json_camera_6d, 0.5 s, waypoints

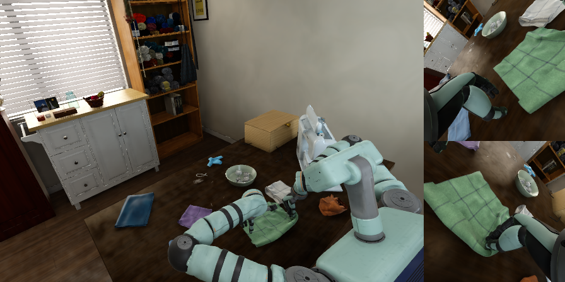R 342 315 1001, 22 95 20, -41 -9 91, 0, tips 12 33 105, 19 42 105, 3 41 106. L 144 349 938, 15 94 32, 40 24 -89, 30, tips 13 -18 104, 17 -61 105, 3 -61 105. Base. Camera 845, -8 -88 -47
{"right": {"position": [0.342, 0.315, 1.001], "rotation": [-0.883, 0.285, -0.373, -0.412, -0.090, 0.907], "gripper": 0.000, "thumb": [0.012, 0.033, 0.105], "index": [0.019, 0.042, 0.105], "middle": [0.003, 0.041, 0.106]}, "left": {"position": [0.144, 0.349, 0.938], "rotation": [0.906, -0.261, 0.334, 0.395, 0.236, -0.888], "gripper": 0.030, "thumb": [0.013, -0.018, 0.104], "index": [0.017, -0.061, 0.105], "middle": [0.003, -0.061, 0.105]}, "base": [0.000, 0.000, 0.000]}

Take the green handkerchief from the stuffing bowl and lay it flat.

{"right": {"position": [0.384, 0.327, 0.980], "rotation": [-0.820, 0.332, -0.466, -0.425, 0.194, 0.884], "gripper": 0.000, "thumb": [0.014, 0.047, 0.101], "index": [0.017, 0.034, 0.102], "middle": [0.004, 0.037, 0.104]}, "left": {"position": [0.144, 0.349, 0.939], "rotation": [0.906, -0.260, 0.334, 0.395, 0.235, -0.888], "gripper": 0.031, "thumb": [0.012, -0.017, 0.104], "index": [0.017, -0.061, 0.105], "middle": [0.003, -0.061, 0.105]}, "base": [0.000, 0.000, 0.000]}
